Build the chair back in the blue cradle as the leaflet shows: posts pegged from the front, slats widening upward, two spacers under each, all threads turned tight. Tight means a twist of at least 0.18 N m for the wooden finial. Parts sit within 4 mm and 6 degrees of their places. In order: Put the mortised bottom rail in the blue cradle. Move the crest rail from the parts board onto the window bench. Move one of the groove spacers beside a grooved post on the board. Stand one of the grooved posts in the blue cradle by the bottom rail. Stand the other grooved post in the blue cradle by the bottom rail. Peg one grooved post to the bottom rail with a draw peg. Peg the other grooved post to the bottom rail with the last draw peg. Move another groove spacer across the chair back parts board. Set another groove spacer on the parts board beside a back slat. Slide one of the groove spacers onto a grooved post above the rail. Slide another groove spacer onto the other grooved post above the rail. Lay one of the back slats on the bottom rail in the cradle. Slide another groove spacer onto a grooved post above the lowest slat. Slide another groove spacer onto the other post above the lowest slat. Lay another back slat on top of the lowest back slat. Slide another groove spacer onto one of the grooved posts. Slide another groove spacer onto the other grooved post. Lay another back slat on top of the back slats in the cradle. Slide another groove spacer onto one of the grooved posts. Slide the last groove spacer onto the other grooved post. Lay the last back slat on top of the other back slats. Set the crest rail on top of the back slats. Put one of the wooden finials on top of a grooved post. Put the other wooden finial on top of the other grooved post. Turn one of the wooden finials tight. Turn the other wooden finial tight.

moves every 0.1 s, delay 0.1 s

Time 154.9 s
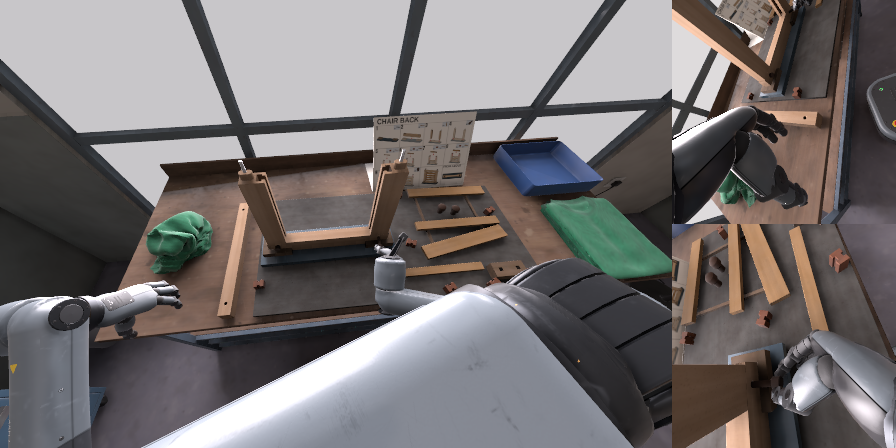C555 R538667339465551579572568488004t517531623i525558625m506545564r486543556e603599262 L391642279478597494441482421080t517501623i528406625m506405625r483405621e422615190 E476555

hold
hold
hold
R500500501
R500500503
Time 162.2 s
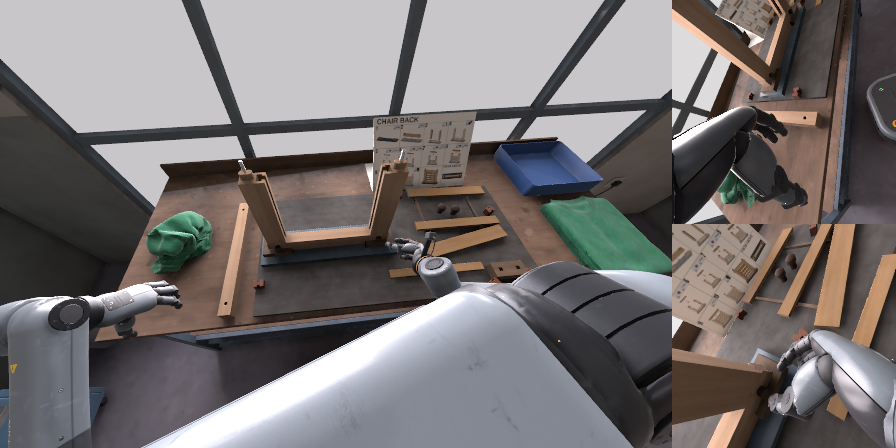C555 R549661342429546554570555545020t517521623i526572625m506543575r487541566e618571266 L391642280478597494441482421080t517501623i528406625m506405625r483405621e422615190 E476555

R524503542504473484500
R522503546503476483500
R519503546502479482500
R515501546501483483500
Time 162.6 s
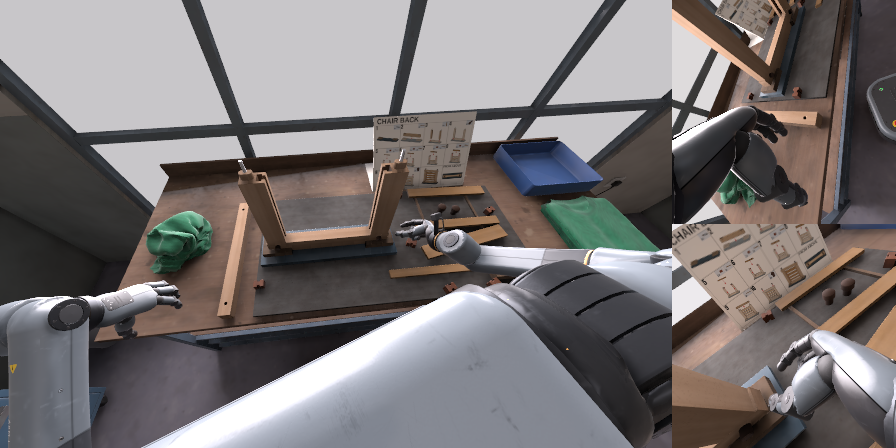C555 R558663358425560527556537574020t517521623i526572625m506543575r487541566e618568274 L391642279478597494441482421080t517501623i528406625m506405625r483405621e421615190 E476555

R513501544500486483500
R512501544500489484500
R512500545500491484500
R511501545500493484500
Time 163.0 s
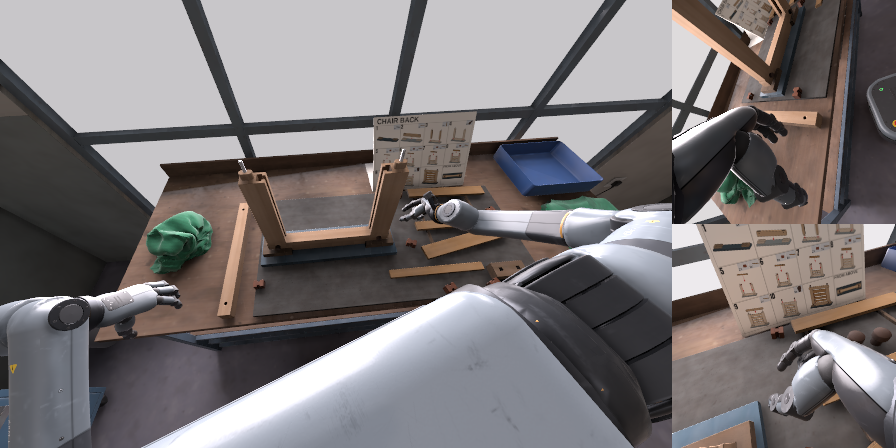C555 R564665377437577512545524586020t517521623i526572625m506543575r487541566e612566290 L391642279478597494441482421080t517501623i528406625m506405625r483405621e422614190 E476555

R511500547500494484500e473496541
R510500549500495483500e472505533
R510501549499496483500e468510532
R507500543499498486500
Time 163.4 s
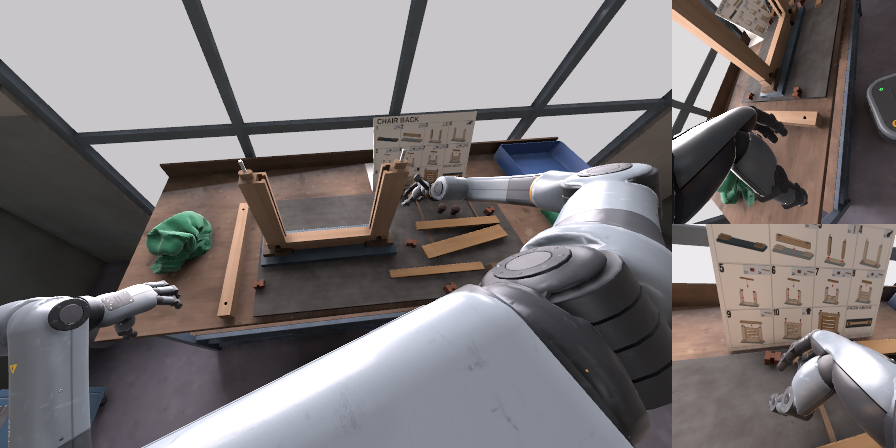C555 R569667396455589506540514590020t517521623i526572625m506543575r487541566e601565307 L391642279478597494441482421080t517501623i528406625m506405625r483405621e422614190 E476555

R504501532500499490500
R502501519500499494500
hold
hold
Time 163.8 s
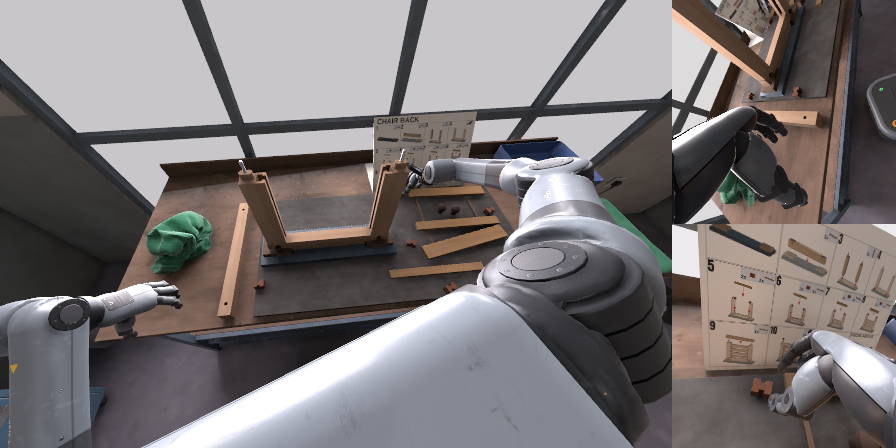C555 R572668410469595504539509592020t517521623i526572625m506543575r487541566e591569315 L391642279478597494441482421080t517501623i528406625m506405625r483405621e422614189 E476555

hold
hold
hold
hold
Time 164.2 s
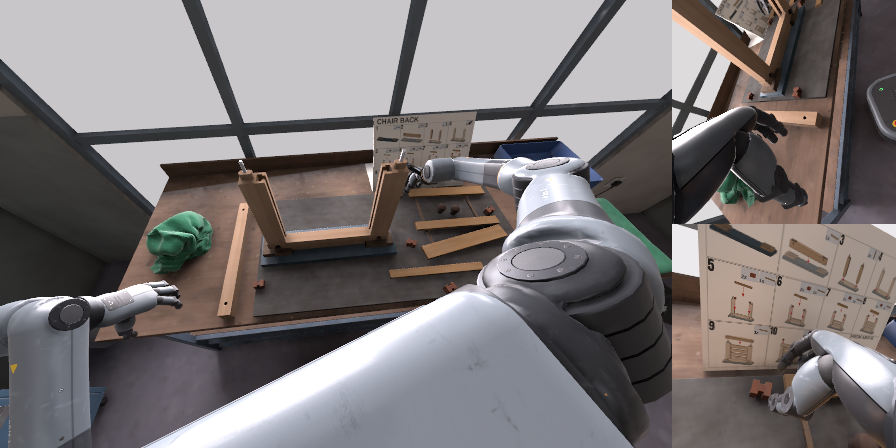C555 R571668410470595504539509592020t517521623i526572625m506543575r487541566e591570315 L391642279478597494441482421080t517501623i528406625m506405625r483405621e422614190 E476555

R499501500
hold
hold
hold
R500504500
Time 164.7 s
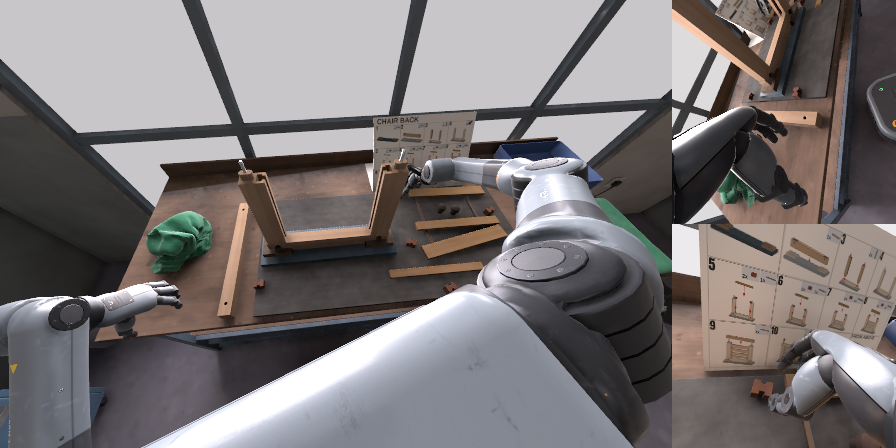C555 R571668411470595504539509592020t517521623i526572625m506543575r487541566e590570316 L391642279478597494441482421080t517501623i528406625m506405625r483405621e422614190 E476555

R499509500500501500500
R498514500
R498516501
R498516501
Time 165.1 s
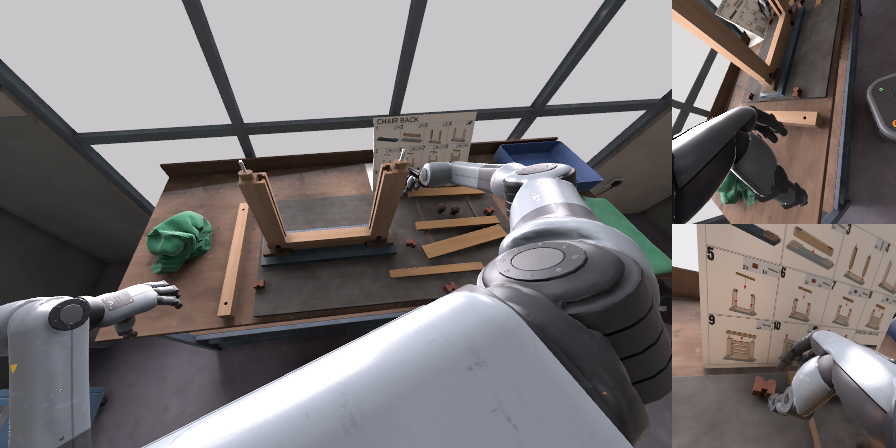C555 R571673411470595504540509591020t517521623i526572625m506543575r487541566e588573316 L391642279478597494441482421080t517501623i528406625m506405625r483405621e422614190 E476555

R498514500
R499510500
R500507499
R500504499
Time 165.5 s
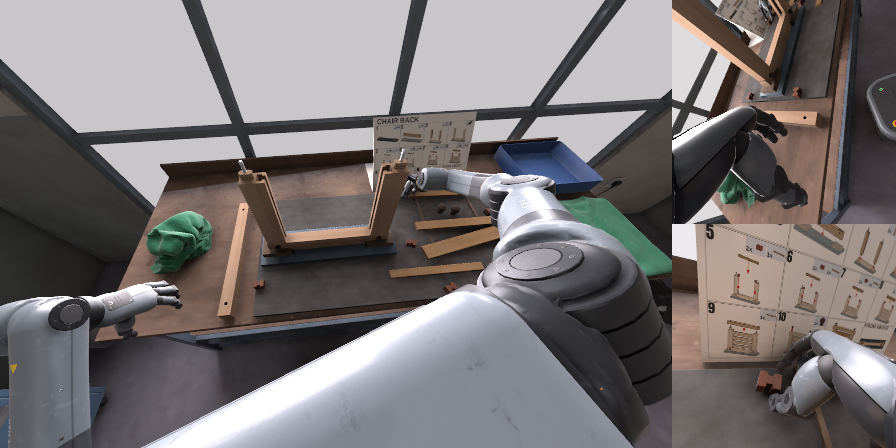C555 R570678411470595504540509591020t517521623i526572625m506543575r487541566e585579315 L391642279478597494441482421080t517501623i528406625m506405625r483405621e422614190 E476555

hold
hold
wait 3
R500499501
hold
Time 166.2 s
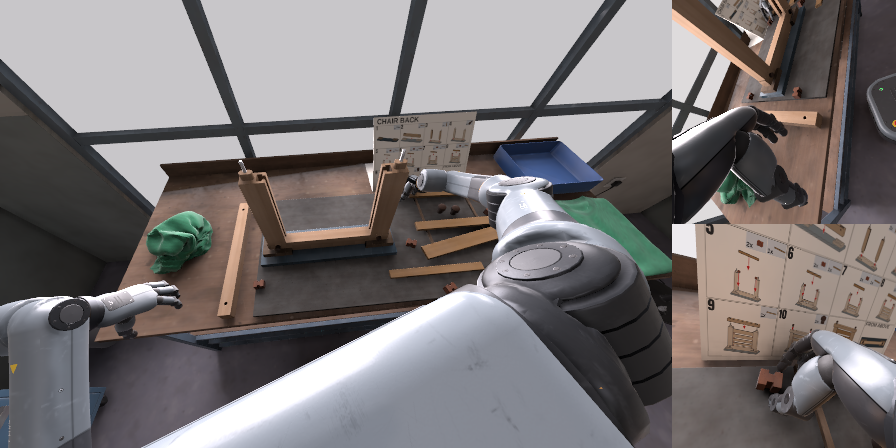C555 R570679411470595504540509591020t517521623i526572625m506543575r487541566e584580315 L391642279478597494441482421080t517501623i528406625m506405625r483405621e422614190 E476555

R500499500
R500499499500500499500
hold
R500500500t500503500i500498500
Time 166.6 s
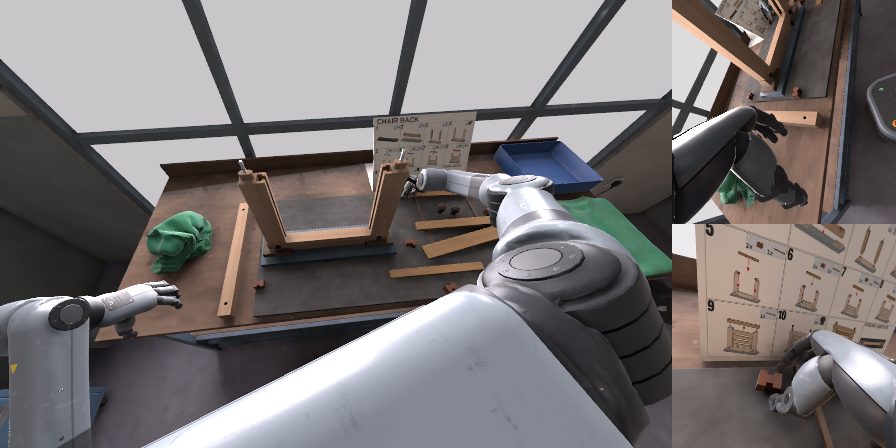C555 R570678411471595504540508591020t517521623i526572625m506543575r487541566e584579315 L391642279478597494441482421080t517501623i528406625m506405625r483405621e422614190 E476555

Rt500505500i500496500
hold
Rt500504500i500496500
Rt500504500i500496500
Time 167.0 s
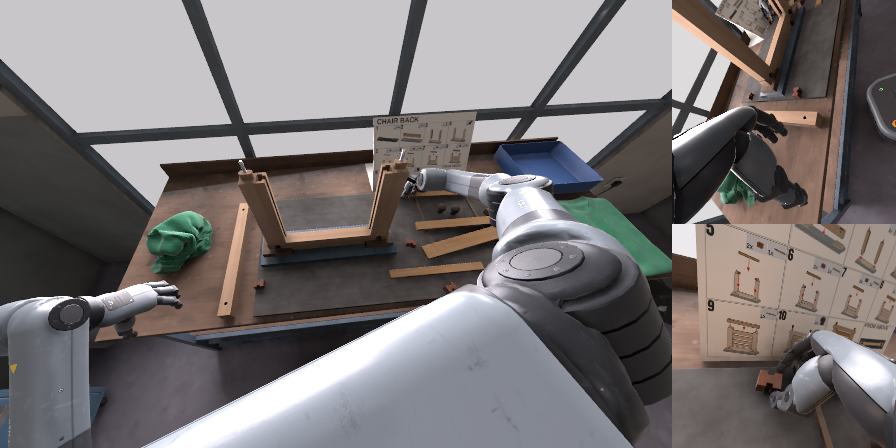C555 R570678411471595504540508591014t517525623i525568625m506543575r487541566e584579316 L391642279478597494441482421080t517501623i528406625m506405625r483405621e422614190 E476555

Ri500496500
Rt500503500i500496500
Rt500504500i500496500
Rt500504500i500501500
Rt501506498i500494498
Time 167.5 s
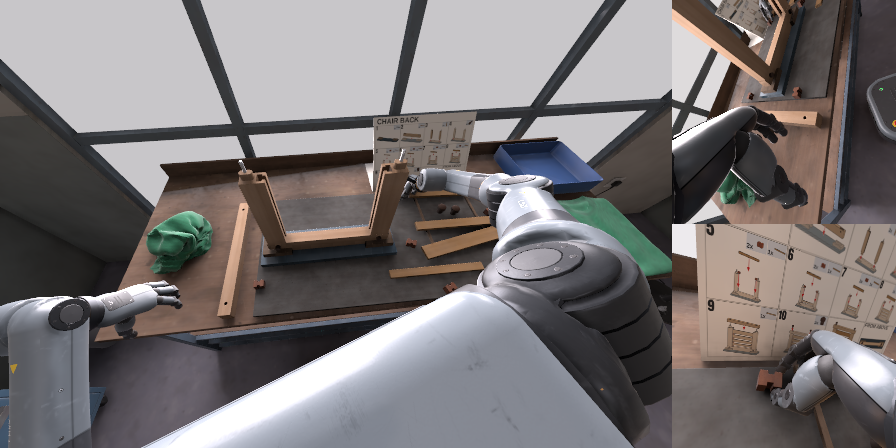C555 R570678411471595504540508591009t517529624i525564625m506543575r487541566e584579316 L391642279478597494441482421080t517501623i528406625m506405625r483405621e422614190 E476555

Rt501512496i499487495m500500497r500500497
Rt502517494i498480493
Rm500500497r500500497
Rt503517495m500500497r500500497
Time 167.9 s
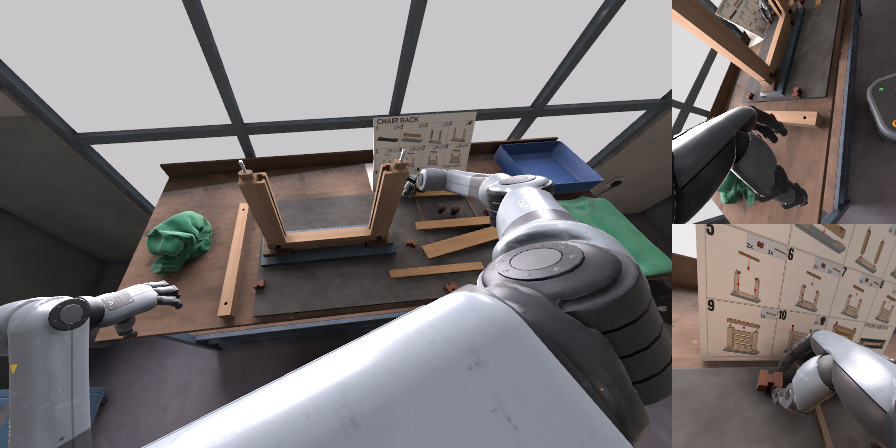C555 R570678411471595504540508591006t516531623i525563624m506544572r487541564e584579316 L391642279478597494441482421080t517501623i528406625m506405625r483405621e422614190 E476555

Rt504517495m500500497r500500497
Rm500500497
Rm500500497r500500497
hold
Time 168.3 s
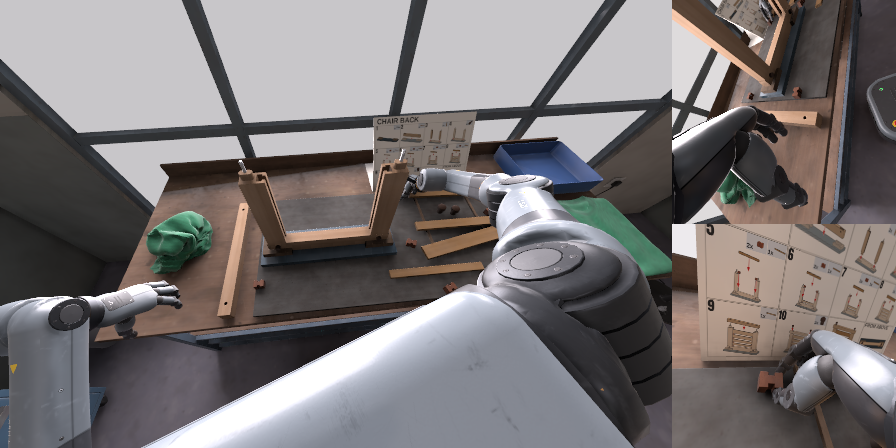C555 R570678411471595504540508591006t515531623i525562624m506544569r487541561e584579316 L391642279478597494441482421080t517501623i528406625m506405625r483405621e422614190 E476555

Rt505518494m500500497r500501497
hold
hold
Rm500501498r500501499
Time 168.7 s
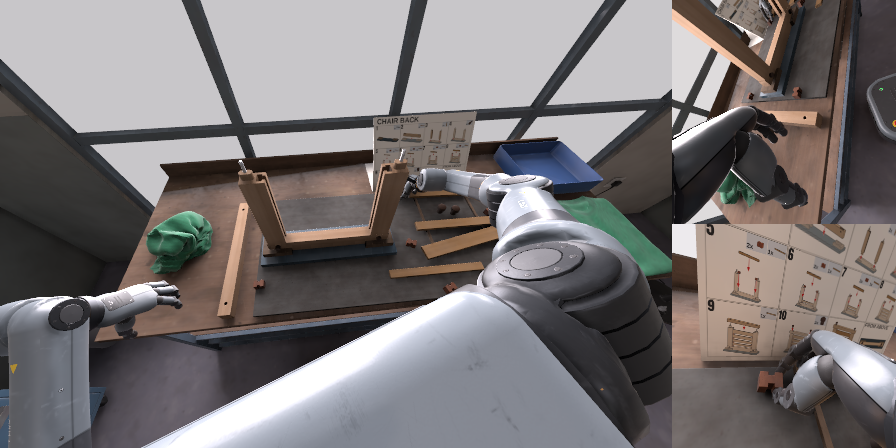C555 R570678411471595504540508591005t515531623i525562624m506544566r487542558e584579316 L391642279478597494441482421080t517501623i528406625m506405625r483405621e422614190 E476555

hold
hold
R500494500
R500488500
R500481500
